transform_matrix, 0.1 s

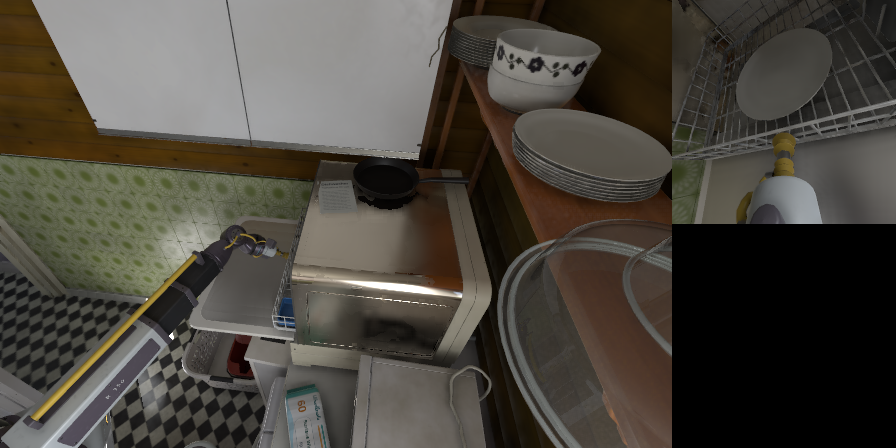R 762 261 1144, 75 -34 -57, -57 -77 -28, 40. Camera 482 -441 2006, 40 60 -69, 84 -54 2
matrix: 0.347 -0.566 0.748 0.762 -0.535 -0.774 -0.338 0.261 0.770 -0.283 -0.572 1.144; gripper: 0.040

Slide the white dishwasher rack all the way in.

matrix: 0.347 -0.567 0.748 0.787 -0.536 -0.774 -0.338 0.241 0.770 -0.283 -0.572 1.144
